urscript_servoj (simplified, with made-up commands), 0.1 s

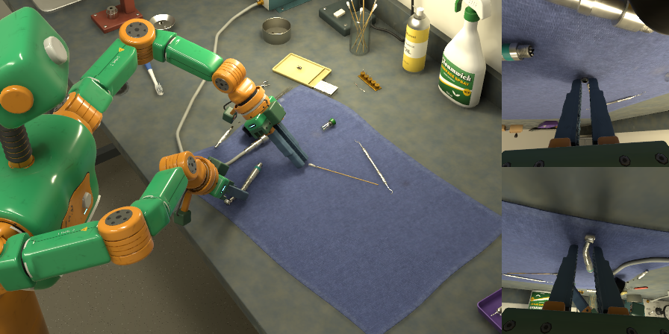R joints 104 -11 -103 82 -97 43 -141, 366 209 18, 28 56 -78, -89 45 0, 20. L joints -47 101 40 100 91 -39 8, 471 325 16, 65 -15 -75, 21 98 -1, 10. Torso joints 735. Camera 688 -887 1215, -18 69 -70, 97 22 -4
right: servoj([1.8154, -0.1972, -1.8052, 1.4253, -1.7016, 0.7555, -2.4622])
right: rq_move(193)
left: servoj([-0.8273, 1.7667, 0.6959, 1.7469, 1.5871, -0.6832, 0.1380])
left: rq_move(224)
set_torso([0.735])

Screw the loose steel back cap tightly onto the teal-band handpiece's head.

right: servoj([1.8275, -0.1875, -1.7951, 1.4377, -1.6926, 0.7643, -2.4633])
left: servoj([-0.8058, 1.7670, 0.7045, 1.7428, 1.6026, -0.7121, 0.1281])
left: rq_move(229)
